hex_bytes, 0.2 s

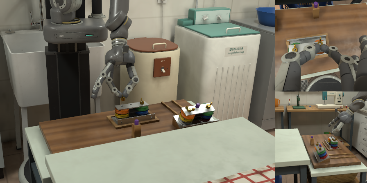R -45 506 1257, 8 80 -60, -97 -6 -21, 0, tips 0 -14 175, 30 101 174, 0 8 177, -30 98 174. Camera 1439, 1 37 93, 100 -3 0

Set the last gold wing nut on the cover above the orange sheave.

7B77F2807800800800FFF8007EA80B8007DD805800823817800800800
